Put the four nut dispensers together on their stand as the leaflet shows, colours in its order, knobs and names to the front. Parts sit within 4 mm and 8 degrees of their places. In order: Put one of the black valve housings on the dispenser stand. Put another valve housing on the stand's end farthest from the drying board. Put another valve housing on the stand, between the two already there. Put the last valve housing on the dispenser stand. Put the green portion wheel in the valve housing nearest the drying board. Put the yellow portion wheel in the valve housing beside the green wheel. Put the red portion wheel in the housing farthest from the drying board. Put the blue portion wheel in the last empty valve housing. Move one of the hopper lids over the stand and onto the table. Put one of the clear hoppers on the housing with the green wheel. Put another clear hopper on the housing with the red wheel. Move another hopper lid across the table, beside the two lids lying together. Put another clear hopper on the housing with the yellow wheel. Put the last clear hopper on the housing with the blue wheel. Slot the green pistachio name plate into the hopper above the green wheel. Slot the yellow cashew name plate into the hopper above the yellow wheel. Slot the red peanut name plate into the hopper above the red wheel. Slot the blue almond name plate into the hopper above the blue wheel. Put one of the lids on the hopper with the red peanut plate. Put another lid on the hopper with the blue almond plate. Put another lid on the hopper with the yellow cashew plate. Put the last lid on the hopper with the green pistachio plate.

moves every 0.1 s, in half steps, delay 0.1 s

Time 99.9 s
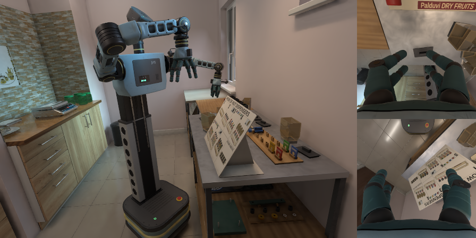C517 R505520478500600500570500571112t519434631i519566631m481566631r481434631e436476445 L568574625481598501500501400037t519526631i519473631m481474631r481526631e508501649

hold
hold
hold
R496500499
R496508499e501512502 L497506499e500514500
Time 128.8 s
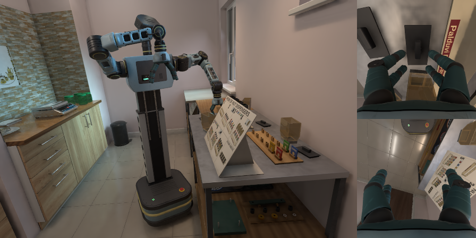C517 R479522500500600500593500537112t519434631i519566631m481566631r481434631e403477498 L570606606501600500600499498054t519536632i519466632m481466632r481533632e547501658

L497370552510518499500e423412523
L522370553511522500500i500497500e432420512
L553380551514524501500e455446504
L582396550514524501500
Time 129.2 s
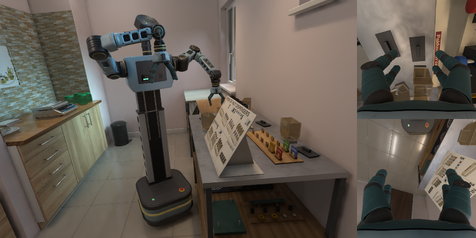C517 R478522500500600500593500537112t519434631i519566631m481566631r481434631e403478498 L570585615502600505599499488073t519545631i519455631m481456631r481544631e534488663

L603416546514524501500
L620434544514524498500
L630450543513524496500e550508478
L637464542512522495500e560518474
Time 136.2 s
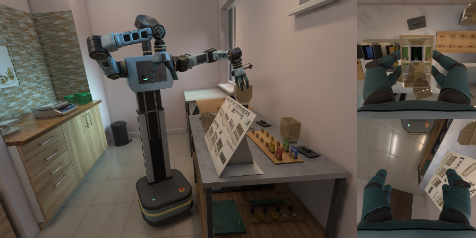C517 R478522500500600500593500537112t519434631i519566631m481566631r481434631e402478498 L604552564526597500499501400052t519534630i519466631m481466631r481534631e565499637

L497510500
L497510500
L499512501
L497510503
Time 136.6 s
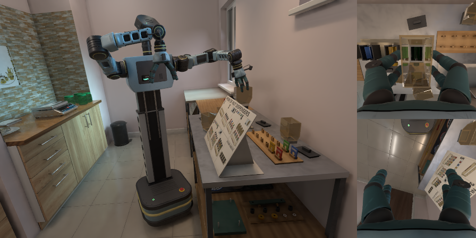C517 R478522500500600500593500537112t519434631i519566631m481566631r481434631e402478498 L604555564526597500499501400052t519534630i519466631m481466631r481534631e566499636

L497510503
hold
L496502501
hold
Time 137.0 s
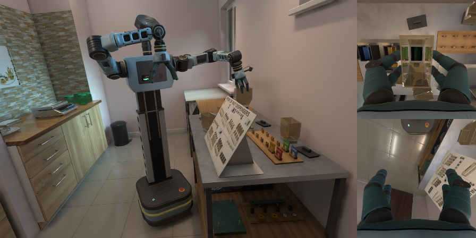C517 R478522500500600500593500537112t519434631i519566631m481566631r481434631e402478498 L604556564526597500499501400052t519534630i519466631m481466631r481534631e566499637

hold
L499498501
hold
hold
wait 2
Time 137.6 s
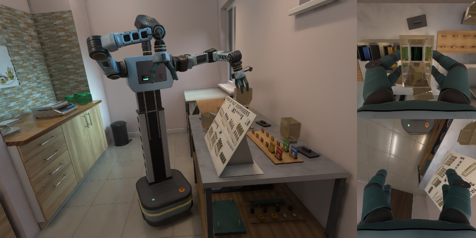C517 R478522500500600500593500537112t519434631i519566631m481566631r481434631e403478498 L604556564526597500499501400054t519535631i519465631m481466631r481535631e566499636

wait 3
Lt500481496i500531491m500531490r500469491
Lt500491499i500515497m500515497r500485497
Lt500501500i500499500m500499500r500501500
Lt500502500i500498500m500498500r500502500
Lt500504500i500496500m500496500r500504500
Lt500507500i500493500m500492500r500507500
Lt500508500i500493500r500507500
Lt500504500i500495500m500495500r500505500
Li500498500r500502500
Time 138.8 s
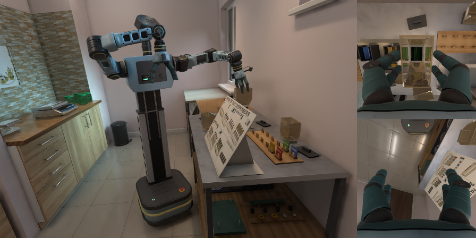C517 R478522500500600500593500537112t519434631i519566631m481566631r481434631e402478498 L604556564526597500499501400066t519542631i519459631m481459631r481541631e566499637

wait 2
L496490501
L496478501
L496454501
L497432500
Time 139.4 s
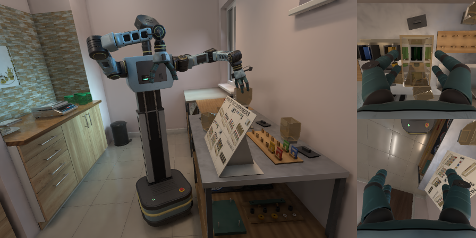C517 R478522500500600500593500537112t519434631i519566631m481566631r481434631e402478498 L604555564526597500499501400069t519543631i519458631m481457631r481543631e565498637

L497414500
L497410500
L497426503
L497448503
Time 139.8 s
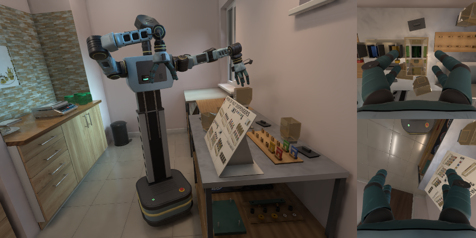C517 R478522500500600500593500537112t519434631i519566631m481566631r481434631e402478498 L604543564526597500499500400069t519543631i519458631m481457631r481543631e566498636

hold
hold
hold
hold
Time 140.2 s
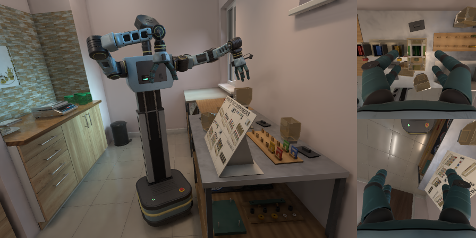C517 R478522500500600500593500537112t519434631i519566631m481566631r481434631e402478498 L604537564526597500499501400069t519543631i519458631m481457631r481543631e566499635

B501500499
B507499494
B519496484
B532493473
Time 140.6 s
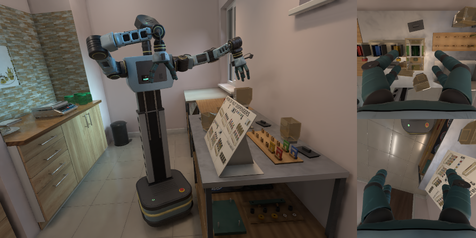C517 R478521499500600500593500535112t519434631i519566631m481566631r481434631e402478497 L604537561526597500498500400069t519543631i519458631m481457631r481543631e567499633

B542491465
L497500486 B546490461
B545490462
B539491467
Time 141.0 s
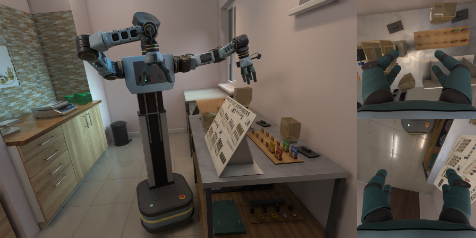C517 R470522477500600500597500526112t519434631i519566631m481566631r481434631e395478485 L602537525526597498487501401069t519543631i519458631m481457631r481543631e572499606

B529494475
B516497486
L499496512
B501500499
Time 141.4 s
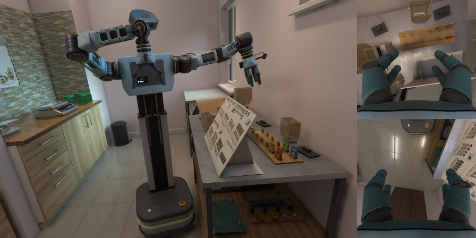C517 R464522465500600500598500520112t519434631i519566631m481566631r481434631e389477477 L598537506526597496481501402069t519543631i519458631m481457631r481543631e574498584

B501500499
B503500497
B505500496
B507500495
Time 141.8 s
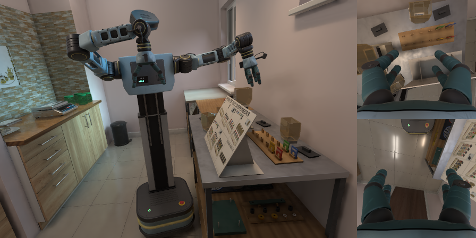C517 R464521465500600500598500519112t519434631i519566631m481566631r481434631e389478476 L599537505525597496481501402069t519543631i519458631m481457631r481543631e574499582

B507500495
B508500494
B508501493
B509501492
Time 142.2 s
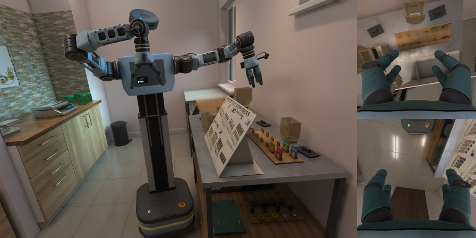C517 R463521462500600500598500517112t519434631i519566631m481566631r481434631e388478474 L598537499525597495479501402069t519543631i519458631m481457631r481543631e575499577

B510500492
B511500492
B511500491
B511500491
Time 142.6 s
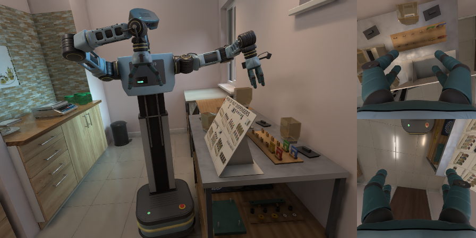C517 R461522457500600500599500515112t519434631i519566631m481566631r481434631e387478472 L598537491525597495477501403069t519543631i519458631m481457631r481543631e576499570

B511500491
B510500491
B510500491
B510501492
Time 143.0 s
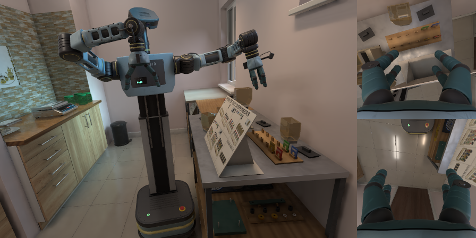C517 R459522452500600500599500512112t519434631i519566631m481566631r481434631e385478469 L596537483525597494474501403069t519543631i519458631m481457631r481543631e577499562

B510501492
B509500493
B509500493
B508500494
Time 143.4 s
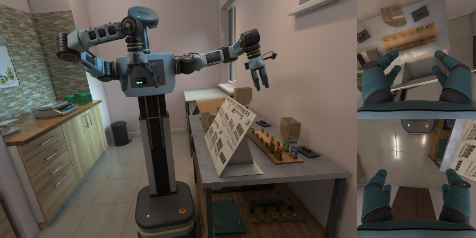C517 R458522448500600500599500510112t519434631i519566631m481566631r481434631e384478466 L596537476525597493472501404069t519543631i519458631m481457631r481543631e578499555

B507500494
B506500495
B505500496
hold
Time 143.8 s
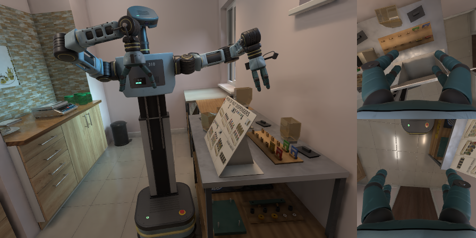C517 R456522445500600500600500509112t519434631i519566631m481566631r481434631e383478465 L594537471525597493470501404069t519543631i519458631m481457631r481543631e578499550

B502500498
hold
hold
hold
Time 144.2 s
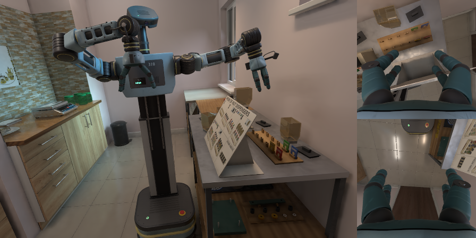C517 R456521445500600500600500508112t519434631i519566631m481566631r481434631e382478464 L594537469525597493470501405069t519543631i519458631m481457631r481543631e579499548

hold
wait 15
L506500506499494502500t500502501i500497500m500498500r500502500
L515502511501486503500
L534512517502472508500m500498500
